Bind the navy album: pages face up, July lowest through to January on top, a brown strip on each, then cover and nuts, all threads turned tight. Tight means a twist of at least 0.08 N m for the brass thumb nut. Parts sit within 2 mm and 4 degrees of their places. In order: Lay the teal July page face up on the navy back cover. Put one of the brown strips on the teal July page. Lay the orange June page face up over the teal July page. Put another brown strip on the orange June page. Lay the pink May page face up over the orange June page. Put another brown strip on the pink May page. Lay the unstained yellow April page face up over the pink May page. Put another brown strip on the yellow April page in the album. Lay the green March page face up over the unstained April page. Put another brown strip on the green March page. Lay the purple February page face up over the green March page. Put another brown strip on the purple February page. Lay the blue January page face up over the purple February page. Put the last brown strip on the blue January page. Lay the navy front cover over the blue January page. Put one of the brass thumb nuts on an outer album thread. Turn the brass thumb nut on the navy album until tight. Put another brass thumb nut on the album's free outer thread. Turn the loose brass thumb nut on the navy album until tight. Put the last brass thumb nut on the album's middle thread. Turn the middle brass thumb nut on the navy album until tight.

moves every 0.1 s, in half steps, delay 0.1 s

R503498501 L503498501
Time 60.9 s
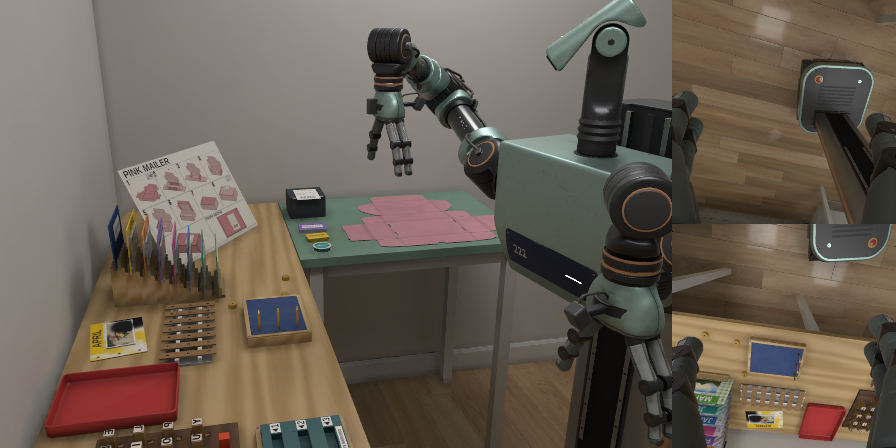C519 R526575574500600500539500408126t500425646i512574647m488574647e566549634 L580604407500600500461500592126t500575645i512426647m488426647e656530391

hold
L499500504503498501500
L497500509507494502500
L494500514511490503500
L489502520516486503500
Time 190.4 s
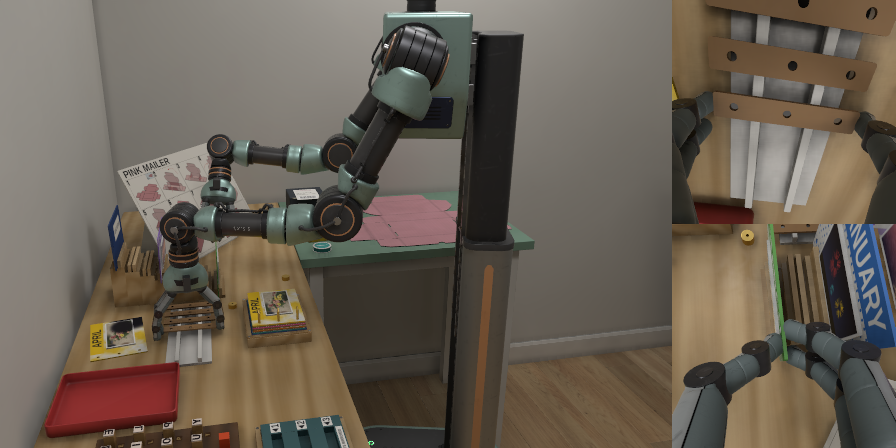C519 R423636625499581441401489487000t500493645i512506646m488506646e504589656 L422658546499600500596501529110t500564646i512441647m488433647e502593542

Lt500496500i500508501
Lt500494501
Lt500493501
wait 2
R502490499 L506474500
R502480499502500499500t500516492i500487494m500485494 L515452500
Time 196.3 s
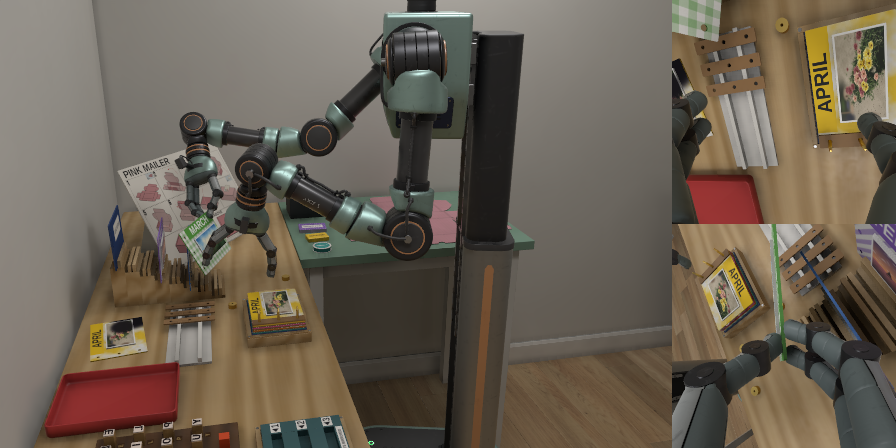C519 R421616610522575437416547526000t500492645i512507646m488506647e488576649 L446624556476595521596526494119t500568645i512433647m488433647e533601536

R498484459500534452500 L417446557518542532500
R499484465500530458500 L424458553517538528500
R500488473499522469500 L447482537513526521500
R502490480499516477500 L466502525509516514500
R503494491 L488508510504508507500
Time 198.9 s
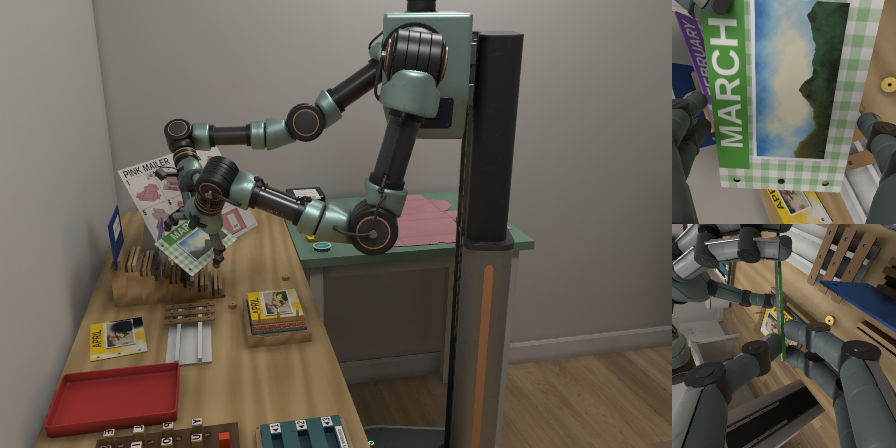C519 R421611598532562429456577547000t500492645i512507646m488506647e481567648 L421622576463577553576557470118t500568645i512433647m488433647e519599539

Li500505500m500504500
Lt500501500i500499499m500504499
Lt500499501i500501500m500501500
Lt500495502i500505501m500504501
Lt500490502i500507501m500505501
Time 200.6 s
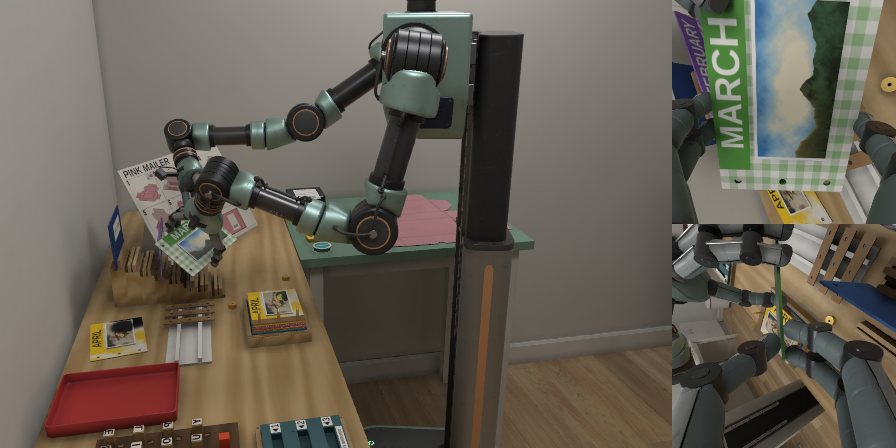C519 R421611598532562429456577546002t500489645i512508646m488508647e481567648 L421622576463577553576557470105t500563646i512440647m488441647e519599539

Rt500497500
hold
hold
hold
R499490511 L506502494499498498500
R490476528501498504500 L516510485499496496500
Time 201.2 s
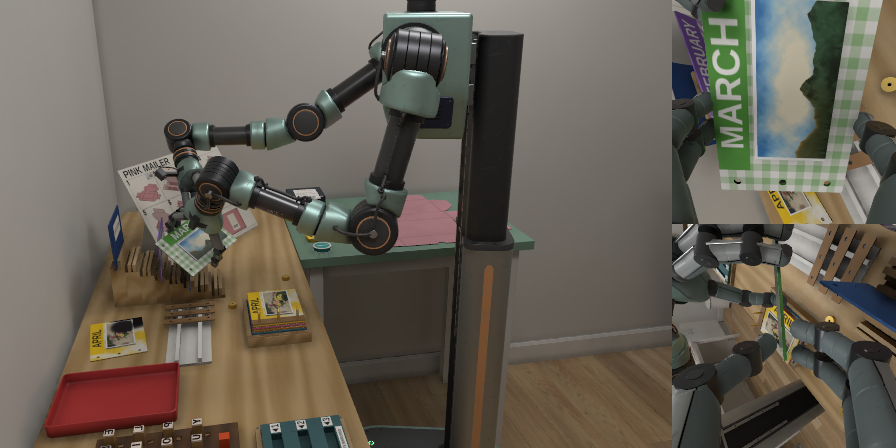C519 R421611598532562429456577546010t500486645i512513647m488513647e481567648 L421622576463577553576557470105t500563646i512440647m488441647e519599539

R476472539503490516500 L535518477495490491500
R464484540506476534500 L557520474490480482500
R459496536511466549500 L576522474487472473500
R458502534511462557500 L585524471484466467500
R459506530512460559500 L591526470483464465500
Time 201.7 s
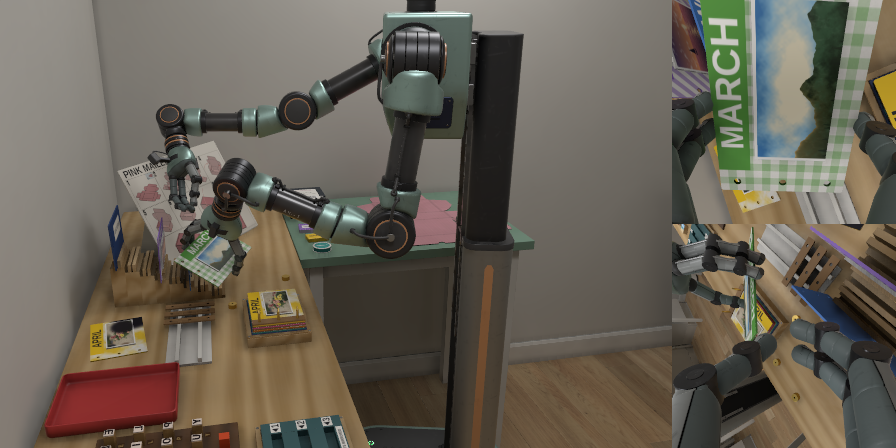C519 R413608606528571436434563541010t500486645i512513647m488513647e476560651 L431627570467584543586545477105t500563646i512440647m488441647e527600538

R457508530512458559500 L592526467480464464500
R459508530512458559500 L592526467482464464500
R459508530512460559500 L590526468482464464500
R461510529511462557500 L583528470484466467500
R462508526512464553500 L572528476485472473500
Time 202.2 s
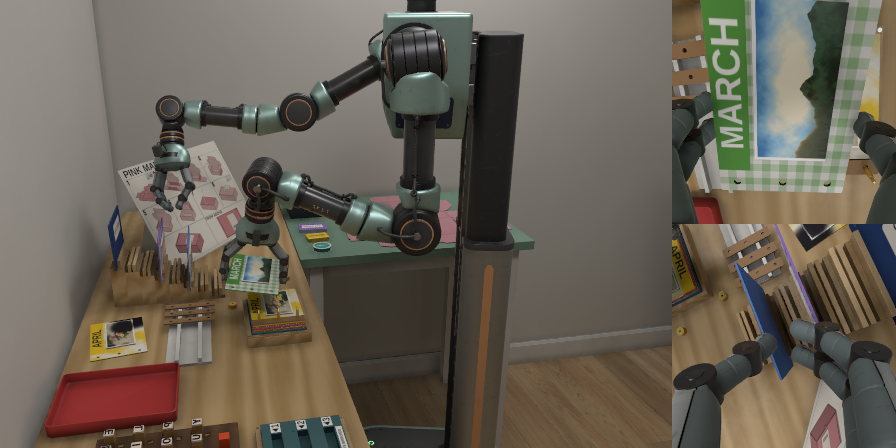C519 R401611615507587451402516514011t500486645i512513647m488513647e477561650 L455634561485597521599514504105t500563646i512440647m488441647e540601544

R468508525510468547500 L555528481489480478500
R478506517506478534500 L529528491495490489500
R487504512504486520500 L511522496496496495500
L504512499
hold
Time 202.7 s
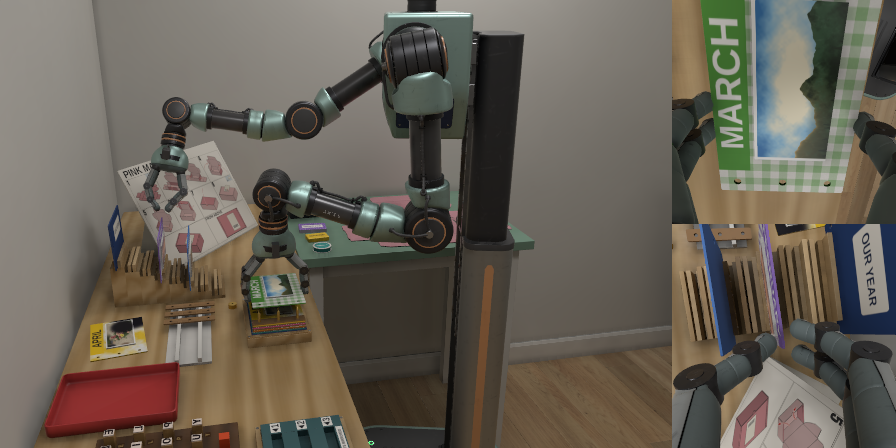C519 R393613620487589457403480489011t500486645i512513647m488513647e480566650 L467642556498599511598500519105t500563646i512440647m488441647e546600546

hold
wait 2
L501498502
R502498499
hold
hold
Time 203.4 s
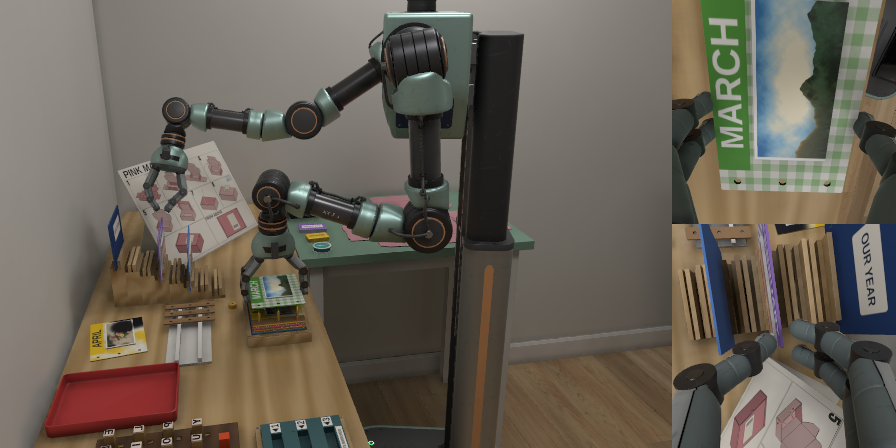C519 R392613620487589457403480489011t500486645i512513647m488513647e480566650 L467642556498599511598500519105t500563646i512440647m488441647e546600546

hold
L502500499503500501500
L502504499504500501500
L502506499
R502498499 L502508499
L503508501
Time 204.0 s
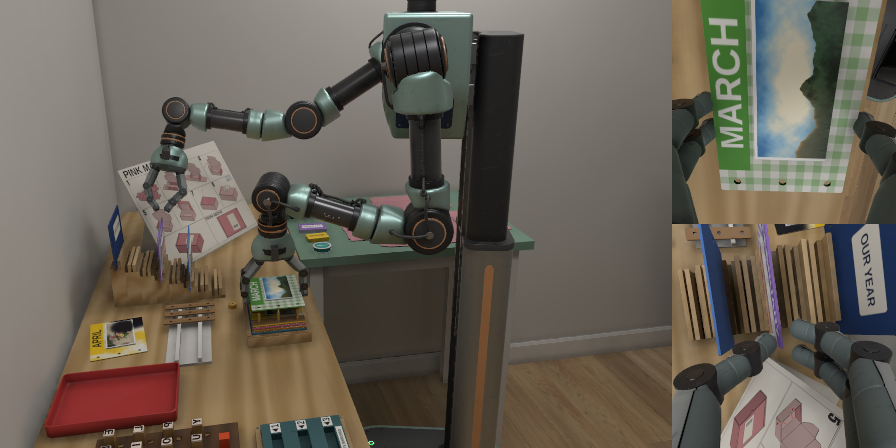C519 R392613620487589457403480489011t500486645i512513647m488513647e480566650 L466643556498599513598500519105t500563646i512440647m488441647e546600544

L503508501
hold
L502500499
hold
hold
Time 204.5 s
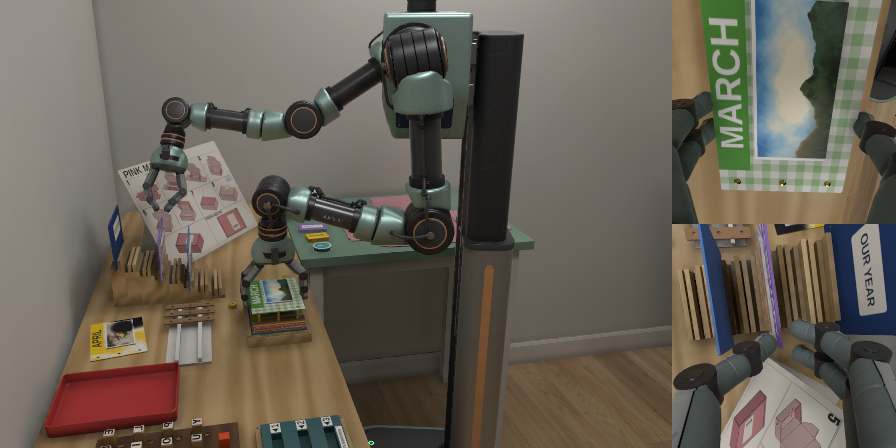C519 R392613620487589457403480489011t500486645i512513647m488513647e480566650 L466645556498599513598500519105t500563646i512440647m488441647e546600544

L502502499
L502506499
L502512499
L501516502
L501520502
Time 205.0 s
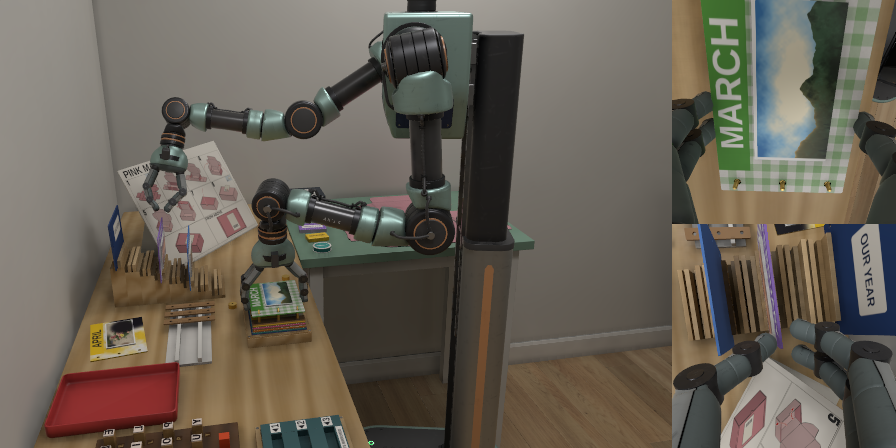C519 R392613620487589457403480489011t500486645i512513647m488513647e480566650 L466647556498599513598500519105t500563646i512440647m488441647e546600544

L503518501
L502510499501498502500
hold
hold
hold
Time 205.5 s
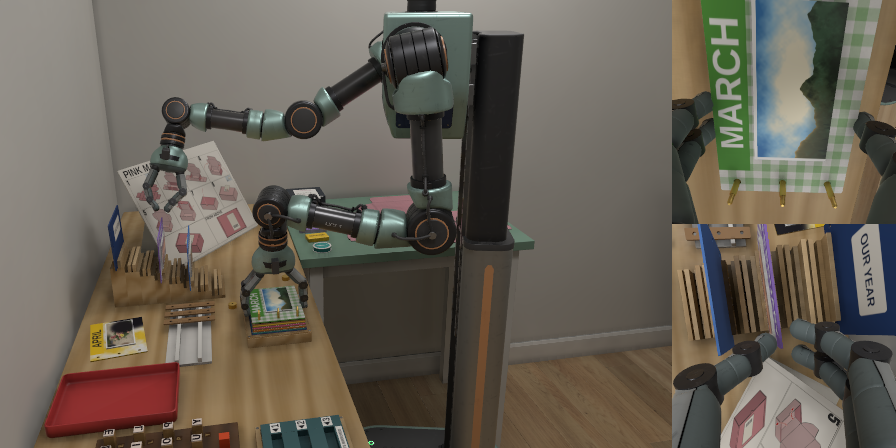C519 R392613620487589457403480489011t500486645i512513647m488513647e480565650 L466650556497599513598500519105t500563646i512440647m488441647e547600543

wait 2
Lt500491501i500508501m500509501
Lt500496501i500504501m500504501
Lt500500501i500500501m500500501
Lt500501500i500498500m500498500
Lt500502500i500497500m500497500
Lt500503500i500496500m500496500
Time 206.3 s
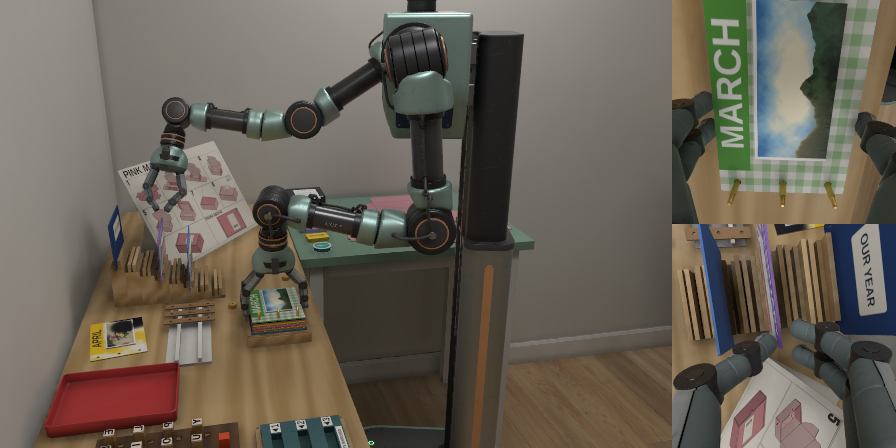C519 R392613620487589457403480489011t500486645i512513647m488513647e480566650 L466650556497599513598500519108t500564646i512439647m488440647e547600543

Lt500505500i500495500m500494500
Lt500503500
Lt500501500
hold
Lt500499500
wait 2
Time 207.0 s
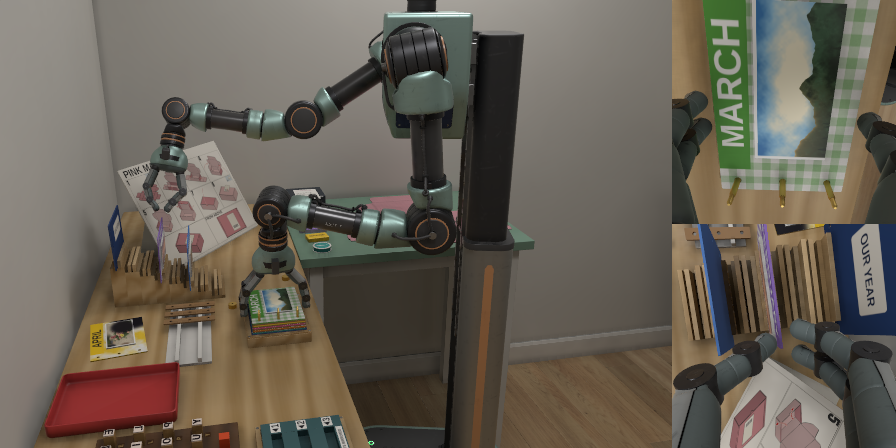C519 R392613620487589457403480489011t500486645i512513647m488513647e480566650 L466650556497599513598500519118t500568646i512433647m488433647e547600543

R504506499 L498478501
R503514497 L487460500
R503518495 L458456500497498499500
R501518496 L426462498493496498500
R501518496 L401478499491494499500
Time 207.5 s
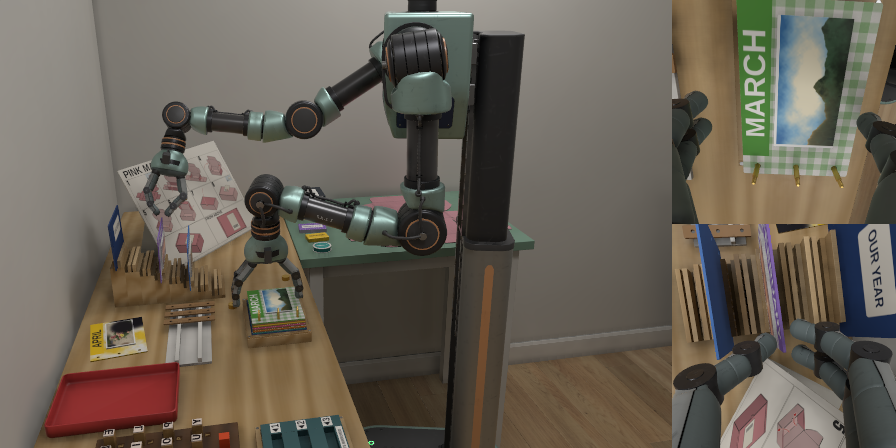C519 R393616619487589457403480489011t500486645i512513647m488513647e480566650 L460643556497599512598500520118t500568646i512433647m488433647e542601544

R501516496 L391494498491494499500
R503514495 L387504500491494499500
R505512496 L390510496489494499500
R506510498 L401518497492494500500
R506508498 L414524499492494500500
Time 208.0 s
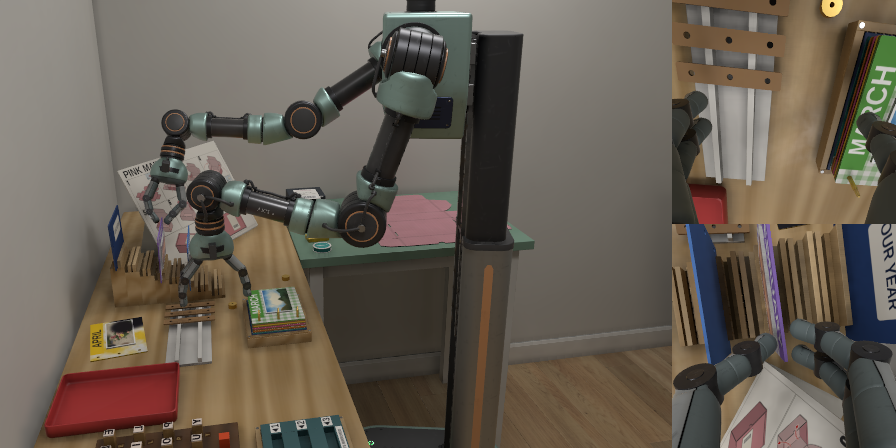C519 R392621618487589457403480489011t500486645i512513647m488513647e480565650 L432644555499600504597500526118t500568646i512433647m488433647e514597547

R504504499 L441526499494496502500
L465524501496498501500
L487514500
L498502501
hold
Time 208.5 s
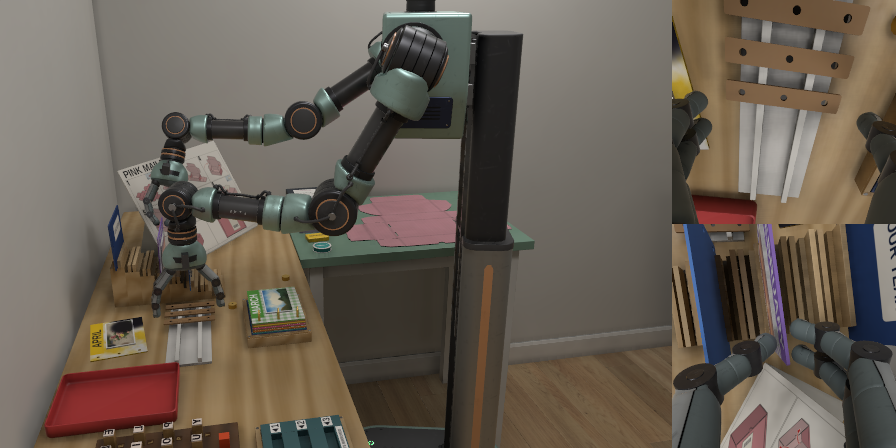C519 R392622618486589457403480489011t500486645i512513647m488513647e480566649 L420649555500600500596500528118t500568646i512433647m488433647e500592548

hold
Rt500504500i500496500m500495500 L502518499501498502500
Rt500505500i500495500m500494500 L500536500
Ri500495500 L502542499
Rt500505500i500495500m500494500 L502532499
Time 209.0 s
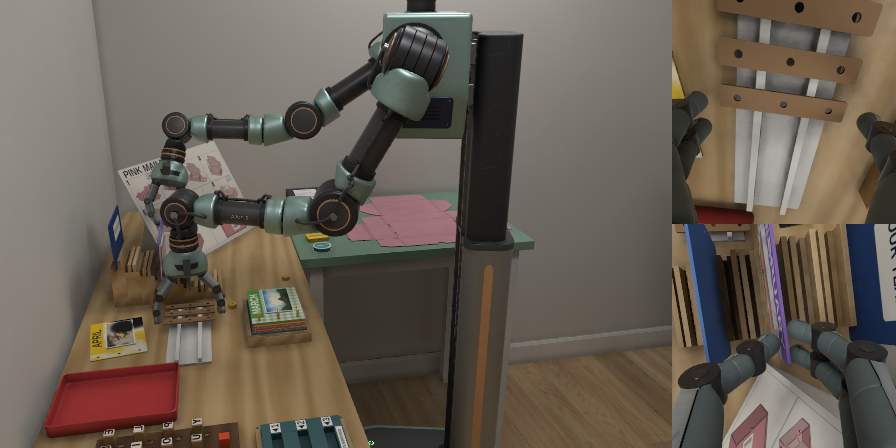C519 R392622618487589457403480489003t500489645i512510647m488510647e480566649 L420654555499600500596501529118t500568646i512433647m488433647e500592548

Rt500505500i500495500 L502520499
Rt500503498i500497498m500496498
Rt500510494i500492496m500491495
Rt500517490i500487493m500486492
Rt500519489i500486493m500485492 Lt500497500i500505500
Lt500495501i500508501
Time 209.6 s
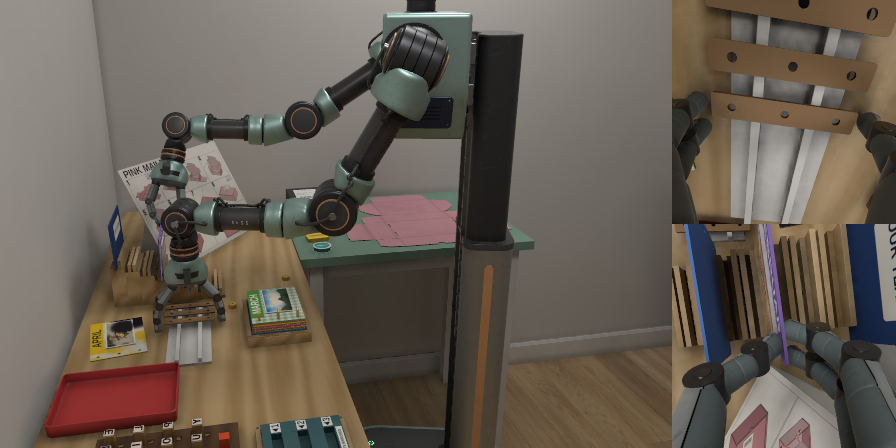C519 R392622618487589457403480489000t500492645i512506646m488506646e480566649 L420658555499600500596501529118t500568646i512433647m488433647e500592548

Rt500518491 Lt500495501i500508501
Lt500495501i500508501
Lt500496500i500507500
Li500509501
Li500510501
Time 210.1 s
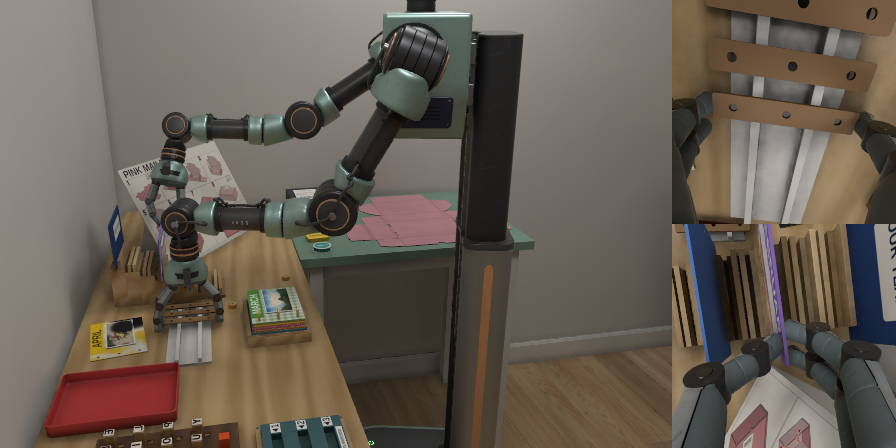C519 R392622618487589457403480489000t500492644i512506646m488506646e480566649 L420658555499600500596501529110t500564646i512441647m488433647e500592548

Lt500495500i500513501
Lt500492501i500513501
Lt500490502
Lt500490502
hold
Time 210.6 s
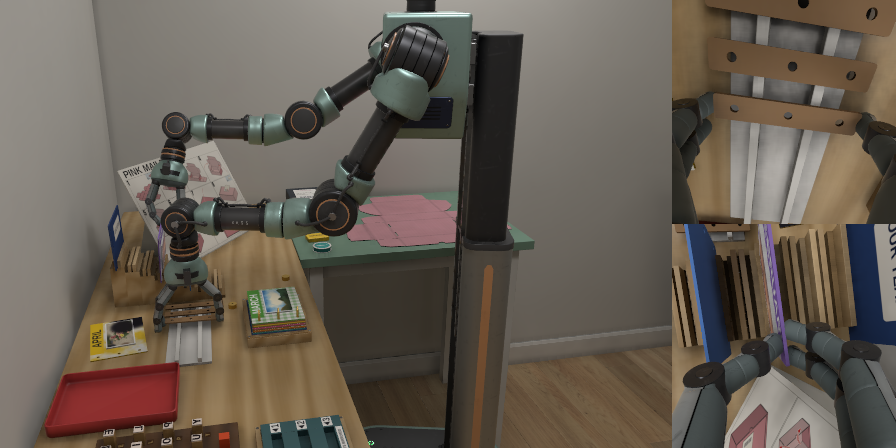C519 R392622618487589457403480489000t500492644i512506646m488506646e480566649 L420658555499600500596501529109t500564645i512443647m488433647e500592548

hold
R502486499501498497500t500516491i500487494m500486493 L502474499
R502474499502496493500t500516492i500488494m500487494 L508452498
R502462499501496489500t500515492 L533440492
R503456501501496489500i500489495 L566440482
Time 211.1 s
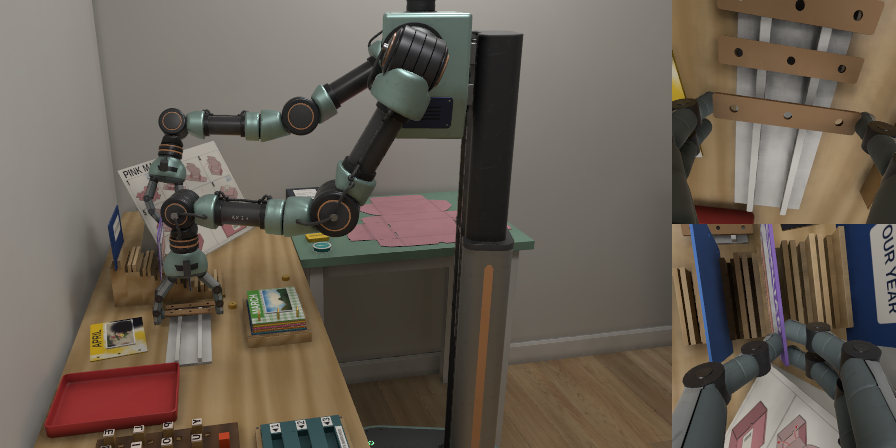C519 R392619618490590457402484487000t500492645i512506646m488506646e478563649 L421652555498600500596501529109t500564645i512443647m488433647e501592548

R505444503498496492500t500514493m500488495 L592446473
R507434502494498495500 L608454469
R507428502491500499500 L615460466501498497500
R504428501491500499500 L613462467
R503438501491500499500 L611466468
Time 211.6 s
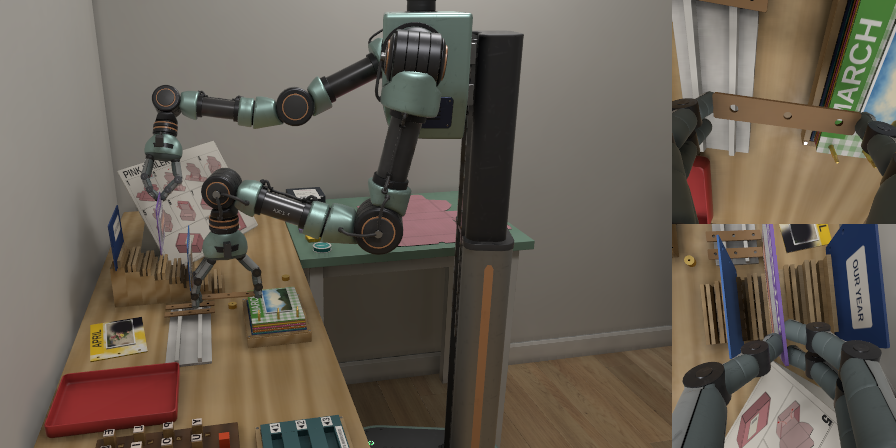C519 R392606618496589454402488486000t500492645i512506646m488506646e475557651 L443641548498600501596502529109t500564645i512443647m488433647e521599542

R501448502493500498500 L609472468499500496500
R505464503496500499500 L594492473
R504472501496500499500 L573514479501500497500
R503486501 L543532489
L516536497
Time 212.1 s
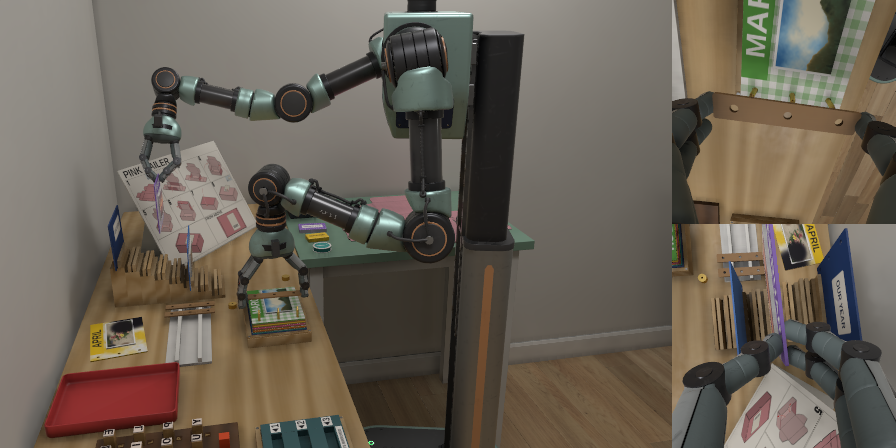C519 R393594618497586449402488487000t500492645i512506646m488506646e474555652 L469638540500600501596500530109t500564645i512443647m488433647e544600529

L503526501
hold
hold
R506496500
hold
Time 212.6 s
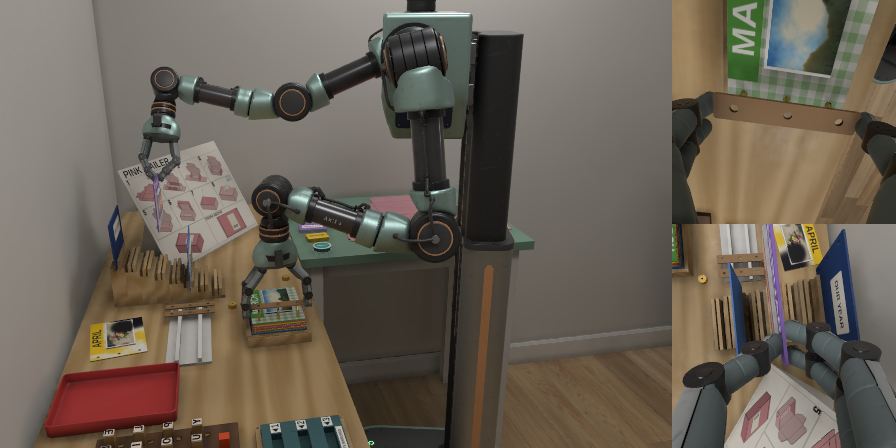C519 R392594618497586449402489487000t500492645i512506646m488506646e473554652 L469642540500600501596499530109t500564645i512443647m488433647e547599529

hold
L500502500
L501506502497500499500
L501506502
L501506502
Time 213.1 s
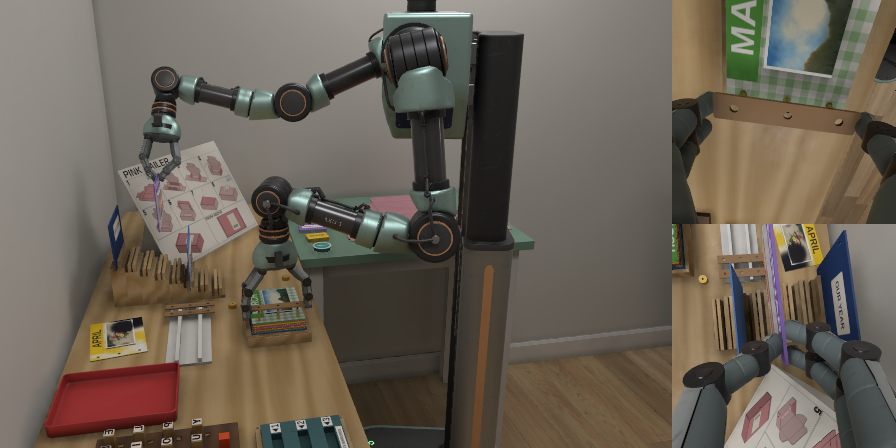C519 R392594618497586449402489487000t500492645i512506646m488506646e473555652 L469643540501600501595499530109t500564645i512443647m488433647e547599530

L502506499
L502506499
hold
L503500501
R503498501
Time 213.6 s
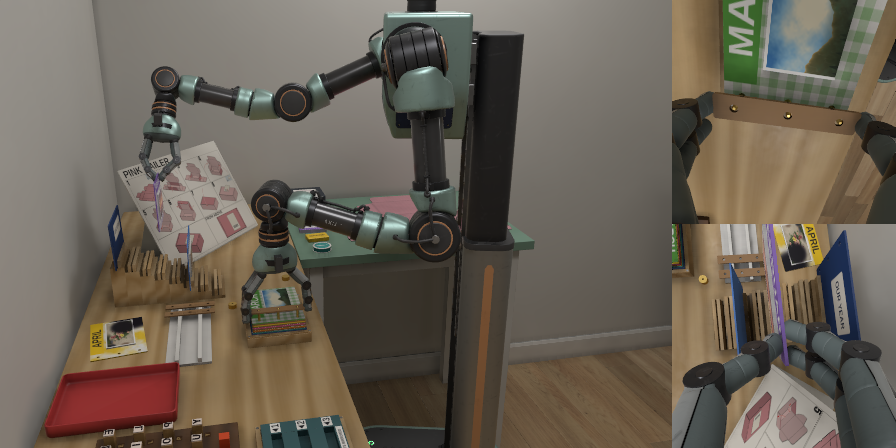C519 R393593618497586449402489487000t500492645i512506646m488506646e473555652 L469645540501600500596499530109t500564645i512443647m488433647e547600530

hold
hold
L503504501
L503510501
L503520501
L503524501
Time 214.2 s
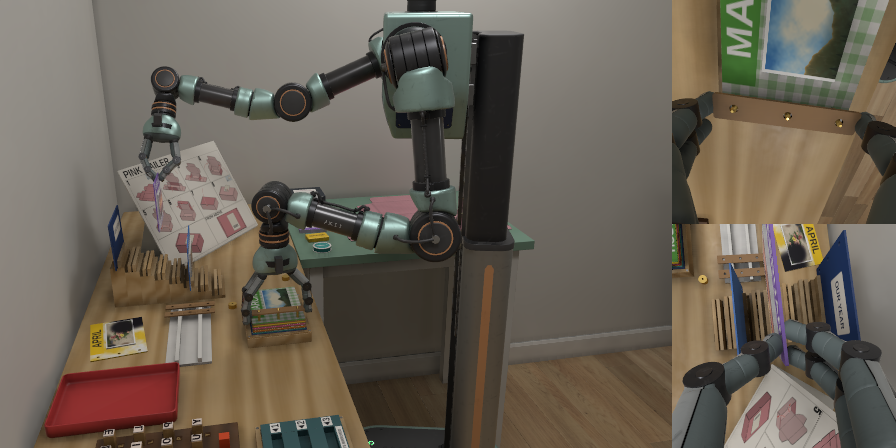C519 R392594618497586449402489487000t500492645i512506646m488506646e473555652 L469646540501600500596499530109t500564645i512443647m488433647e547600531

L502516499
hold
hold
hold
Lt500495501i500506501
Lt500500501i500500501
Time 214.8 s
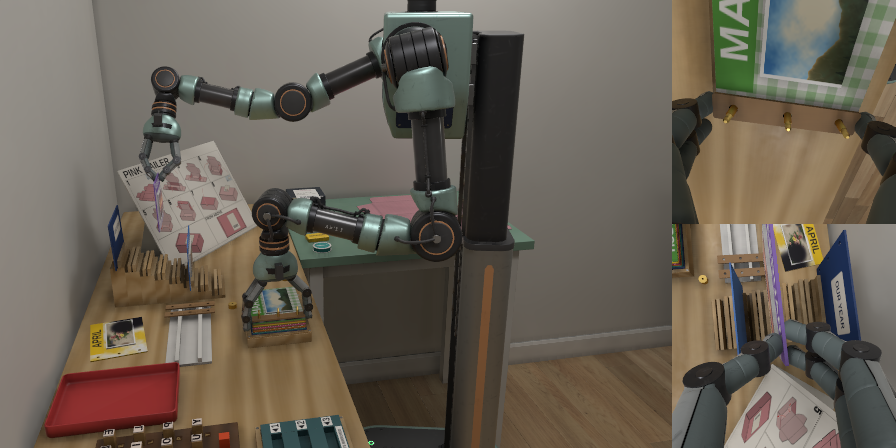C519 R393594618497586449402489487000t500492645i512506646m488506646e473555652 L469649540501600500596499530109t500564646i512443647m488433647e548600531

L503500501t500502500i500499500m500498500
Lt500503500i500498500m500497500
Lt500503500i500498500
Lt500502500i500498500m500501500
Li500494500m500503500
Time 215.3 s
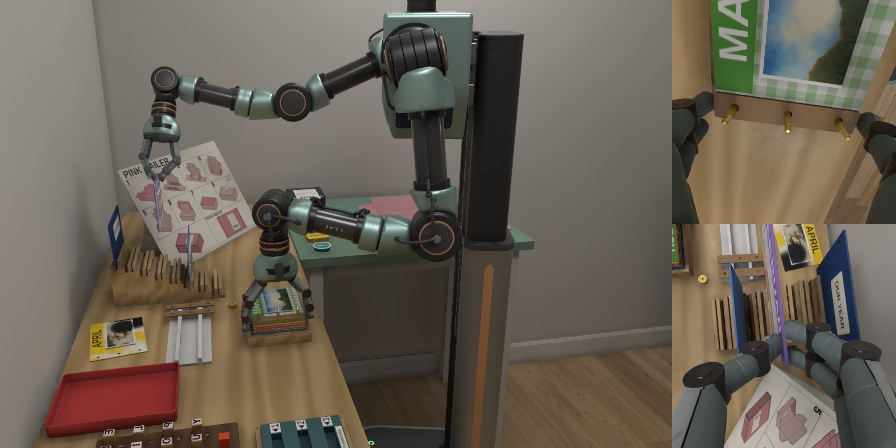C519 R392594618497586449402489487000t500492645i512506646m488506646e473555652 L469649540501600500596499530116t500568646i512439647m488430647e548600531

R504498501 L502494499
R513504494500506492500 L502472499
R521512487498514482500 L497448503501502502500
R533518479498524467500 L470430520505516511500i500499500
R540524473497532457500 L443424539510532520500
R544526472496536453500 L422428553513544527500
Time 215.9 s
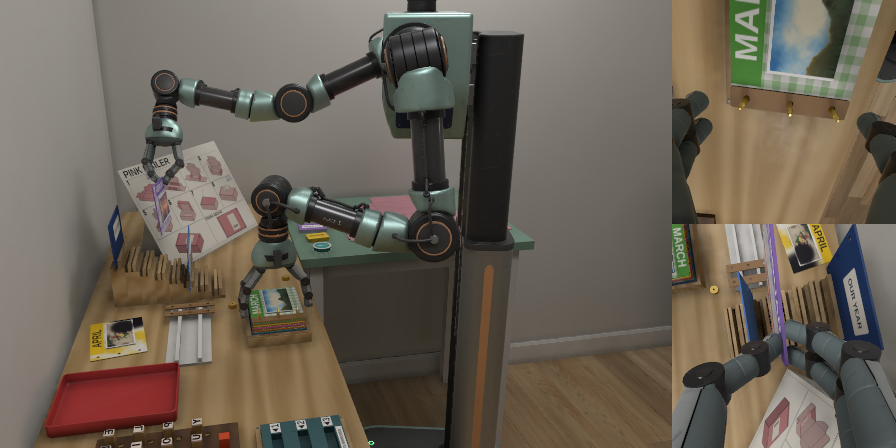C519 R396596615503586448400502497000t500492645i512506646m488506646e474555651 L467640542498600502597502525118t500568646i512434647m488433647e545600531

R546530471495538449500 L411430559516550533500
R547532471495538449500 L408432562517552535500
R549530468496538447500 L408434560517552535500
R551530468496538447500 L408436560517554535500
R549530470497538449500 L408438560517552535500
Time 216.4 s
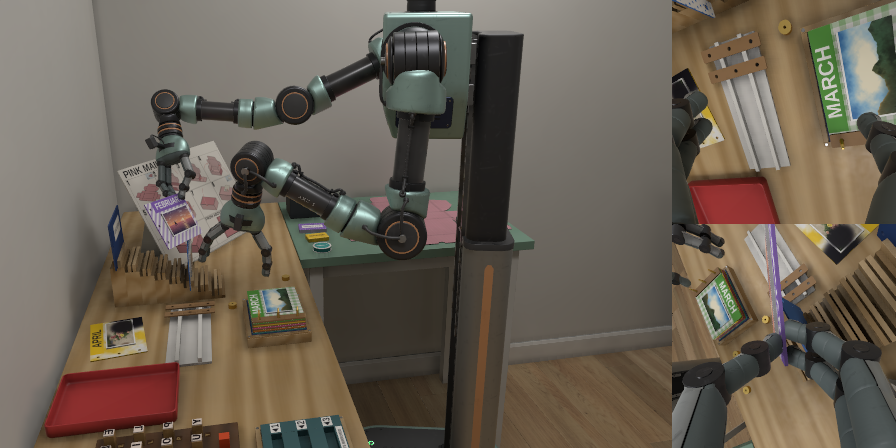C519 R408604607522578441415544527000t500492645i512506646m488506646e475556649 L444623557476595521595528485118t500568646i512433647m488433647e530601537

R546528473496536453500 L411446557514550533500
R541524477496532459500 L418458553514546531500
R534520481496526468500 L438482542512534524500
R525512486497516478500 L466504525509520514500
R517504493499508490500 L486508510
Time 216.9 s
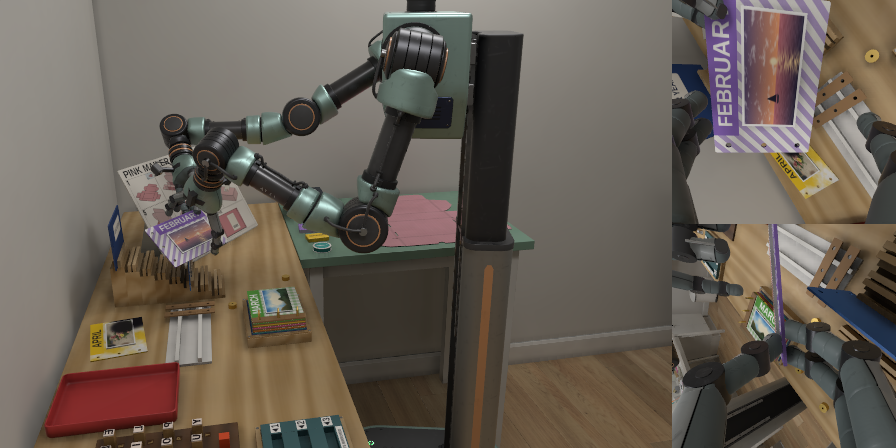C519 R418611600531565431450573547000t500492645i512506646m488506646e479564648 L421611571466582545571554455118t500568646i512433647m488433647e513597539

L498502501501502504500
R504496501500500500500 L503500501
hold
hold
hold
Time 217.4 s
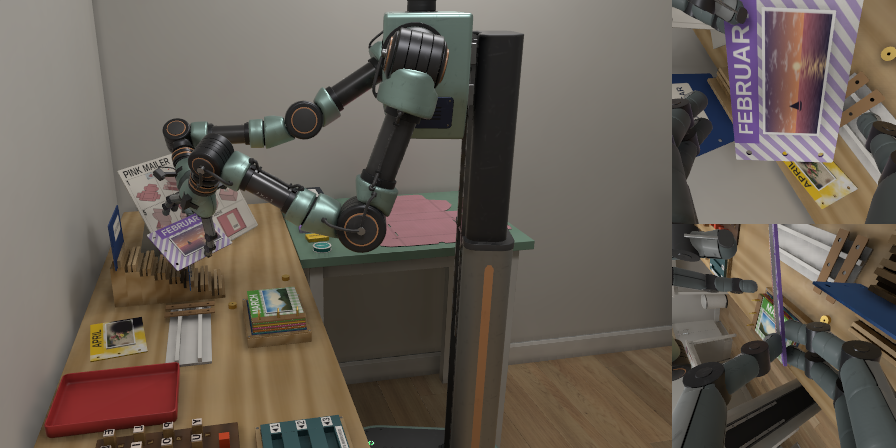C519 R420612599532564430455575548000t500492645i512506646m488506646e480565648 L419613573465580548567558453118t500568646i512433647m488433647e513597538

hold
L498516507502500499500
L492532513504500499500
L488536516504500499500
L488528516
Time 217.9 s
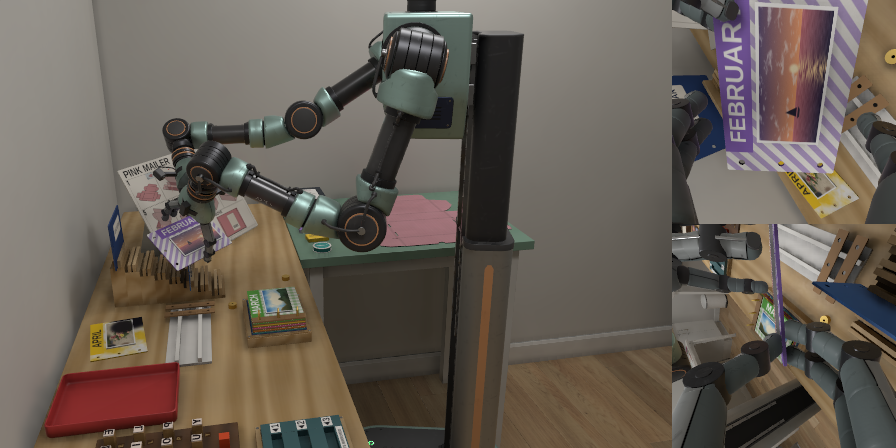C519 R420612599532564430455575548000t500492645i512506646m488506646e480565648 L418617575466580550567558454118t500568646i512433647m488433647e513597539

L495514510
hold
hold
Lt500495500i500503500m500504500
L503498501i500510500m500510500
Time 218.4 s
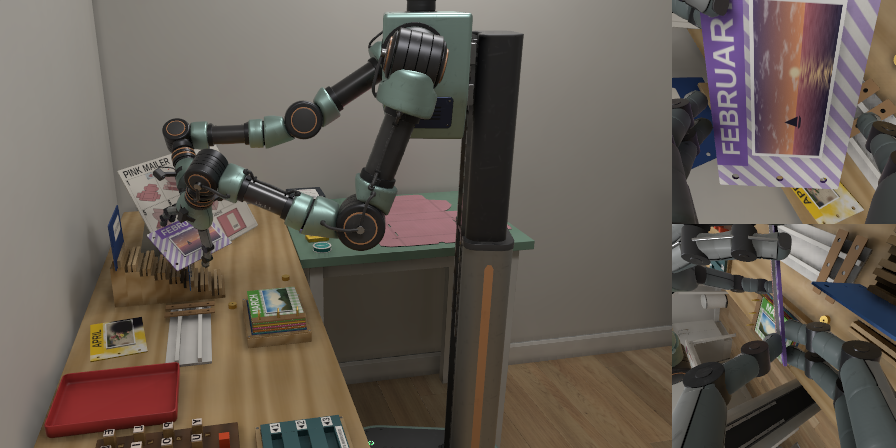C519 R420612599532564430455575548000t500492645i512506646m488506646e480565648 L417620576466579550568558454118t500568646i512433647m488433647e513597541

Lm500504500
Lt500498500i500503500m500504500
Lt500499501i500498500m500500501
Lt500495502i500501501m500504501
Lt500492502i500506501m500506501
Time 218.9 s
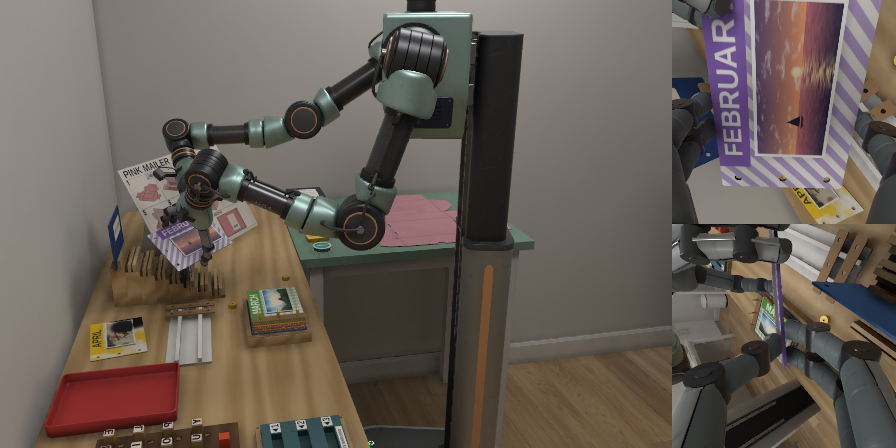C519 R420612599532564430455575548000t500492645i512506646m488506646e480565648 L417620576466580550568558454108t500564646i512438647m488439647e513597542

Lm500507501
Lt500492501i500507501m500508501
Lt500491501
hold
Li500507501
hold
Rt500510495i500492496m500491496
Rt500504499i500497499m500497499
Rt500499500i500501500m500501500
Rt500498500i500502500m500502500
Rt500497500i500503500m500503500
Rt500497500i500504500m500504500
hold
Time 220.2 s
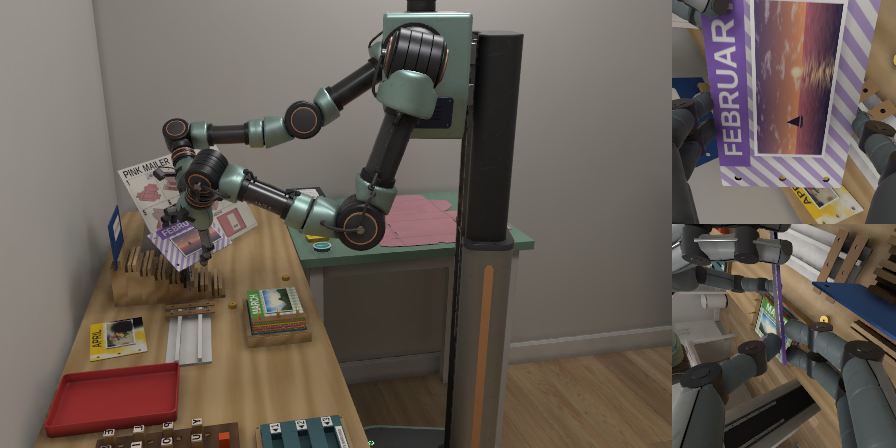C519 R420612599532564430455575548002t500489645i512509646m488508647e480565648 L417620576466580550568558454106t500563646i512440647m488440647e513597542

hold
Ri500502500m500502500
Rt500499500m500502500
R503496503 L504500499
R495484518501500502500t500499500 L514506490499496498500
R488474535500496506500 L527516479498492494500
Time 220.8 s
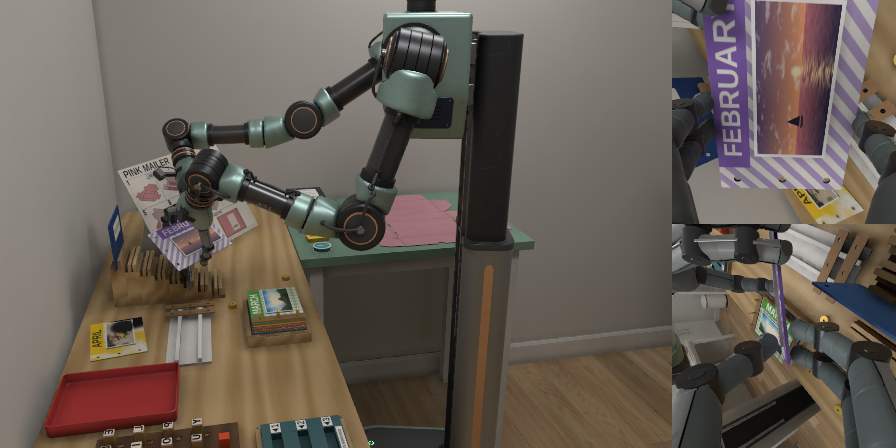C519 R420612599532564430455576548009t500487645i512513646m488513647e480565648 L417620576466580550568558454106t500563646i512440647m488440647e513597541

R485480545501484523500 L552522473495480485500
R485498545500472540500 L573524473490468476500
R486510542500464552500 L589524470489460470500
R488518541499462557500 L597526468487456466500
R489520539501462556500 L596528466485456465500
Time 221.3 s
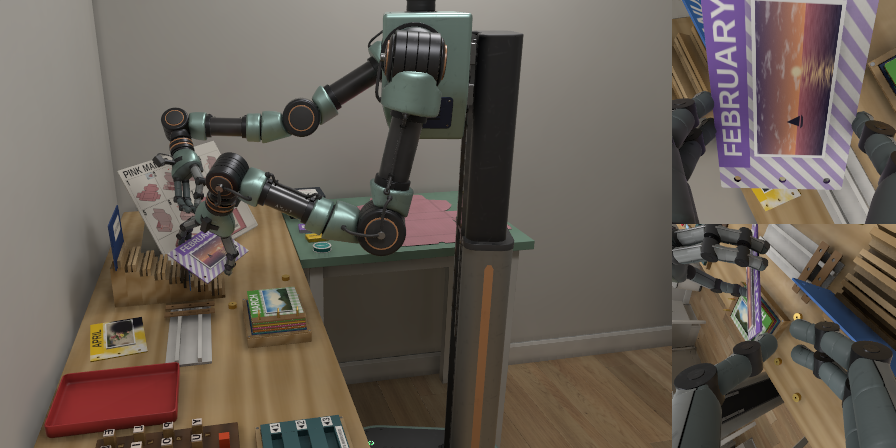C519 R415610608528570434435564540010t500486645i512513646m488513647e479565652 L428626570468586540581547465106t500563646i512440647m488440647e525600541

R487520538501462556500 L594530467485456465500
R487522538501462556500 L594530467487456464500
R487522538499460559500 L597530468487454464500
R488520537500462554500 L589528470487460466500
R491518532500468548500 L572528476490468474500
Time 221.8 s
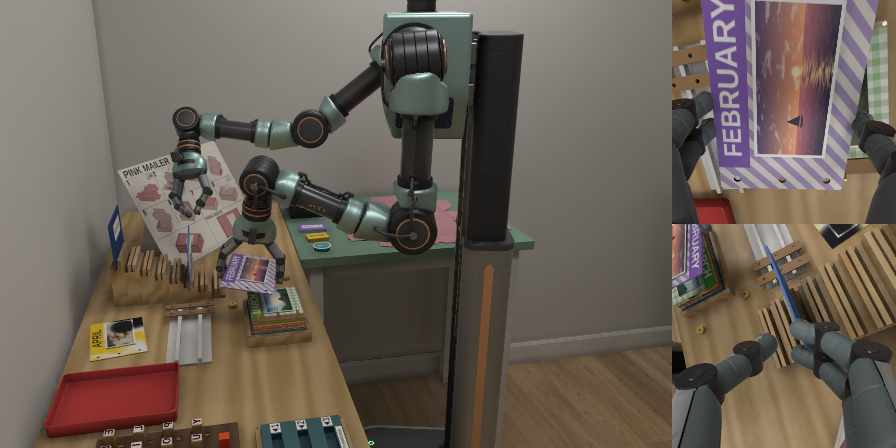C519 R410616619509580441402517508010t500486645i512513646m488513647e485573654 L456635560487598518599513502105t500563646i512440647m488440647e540601546

R491514526499476538500 L545530484493480483500
R495510518499482525500 L522530491495490491500
R499504509500490513500 L508518498
R501500502 L502506499
hold
